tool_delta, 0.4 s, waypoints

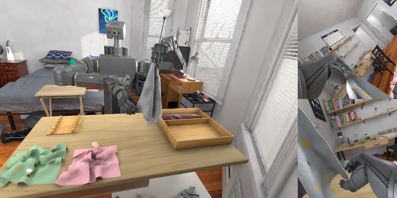R -30 305 647, 84 53 -13, -10 -8 -99, 28, tips 13 21 103, 18 61 105, 3 61 105, -11 63 103, -24 65 92. L 34 86 675, -21 79 -58, 28 61 74, 0, tips 15 -43 101, 19 -51 107, 3 -41 103, -11 -39 102, -23 -41 92. Base. Camera 499, 3 37 93, 100 -8 0

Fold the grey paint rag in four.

R501498505499500501504t500497501i500500500m500498500r500497499l500497500 L500500500t503473481i496527487m501506497r500500500l500500500 B500500500
